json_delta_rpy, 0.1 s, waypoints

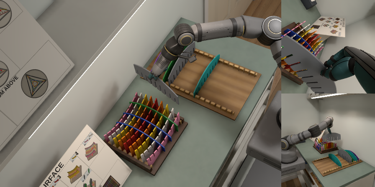R 576 157 257, 33 -2 -94, 21 98 5, 0, tips 13 33 104, 18 44 106, 3 46 105. Base. Camera 9 821 1453, 40 -39 -83, -82 -55 -14

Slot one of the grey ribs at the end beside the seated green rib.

{"arm": {"position": {"x": -9.6, "y": 30.7, "z": -4.6}, "rotation": {"roll": 0.2, "pitch": 0.1, "yaw": 9.8}, "thumb": {"thumb_x": 1.1, "thumb_y": 11.2, "thumb_z": -3.8}, "index": {"index_x": -1.0, "index_y": -8.0, "index_z": -3.0}, "middle": {"middle_x": 1.1, "middle_y": -2.5, "middle_z": -0.9}}, "base": {"forward": 0.0, "left": -0.2, "turn_left": 0.0}}
